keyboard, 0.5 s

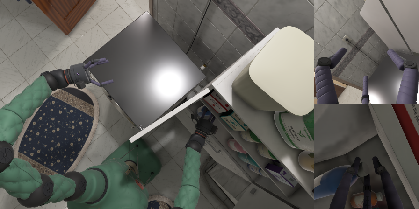R 297 1013 98, 49 9 87, 4 -100 8, 36. L -198 780 239, 96 7 26, 23 29 -93, 102. Camera 2086, 0 99 11, 100 0 0

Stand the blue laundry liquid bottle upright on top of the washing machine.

R> r7 x35
